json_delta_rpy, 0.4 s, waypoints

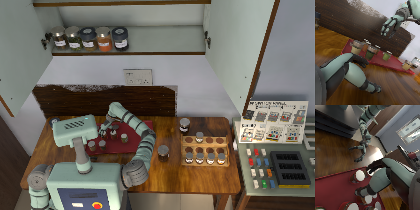R 501 12 864, -1 -1 -100, -58 81 0, 58, tips 13 4 105, 18 74 105, 3 75 106. L 347 84 748, 24 -91 -34, -97 -26 0, 66, tips 13 0 105, 18 -79 106, 3 -78 105. Base. Camera -560 -408 2267, 68 5 -73, 4 -100 -4

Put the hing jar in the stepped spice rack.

{"right": {"position": {"x": -25.8, "y": 116.2, "z": -18.9}, "rotation": {"roll": 0.6, "pitch": -0.2, "yaw": -0.7}, "thumb": {"thumb_x": 0.1, "thumb_y": -0.5, "thumb_z": 0.0}, "index": {"index_x": 0.0, "index_y": -0.6, "index_z": -0.1}, "middle": {"middle_x": 0.0, "middle_y": -0.7, "middle_z": 0.0}}, "left": {"position": {"x": -0.1, "y": 0.5, "z": 0.1}, "index": {"index_x": 0.0, "index_y": -0.2, "index_z": 0.0}, "middle": {"middle_x": 0.0, "middle_y": -0.1, "middle_z": -0.1}}, "base": {"forward": 0.0, "left": 0.1, "turn_left": 0.0}}
